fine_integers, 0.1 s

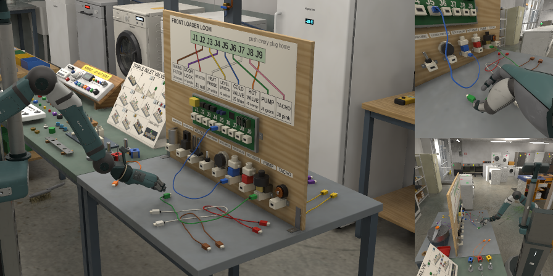R 30 654 58, -51 50 -70, 69 72 1, 18, tips 15 24 124, 15 70 125, 7 43 74. Base. Camera 2133 301 995, -91 24 -33, 25 97 -1
2997,65420,5841,-8810,-22041,-3905,1760,1527,2395,12420,1470,7009,12546,656,4302,7368,0,0,0

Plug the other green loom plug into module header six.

1508,68371,3743,-8496,-22677,-3359,1771,1525,2354,12503,1453,6980,12544,651,4313,7391,-21,0,-2
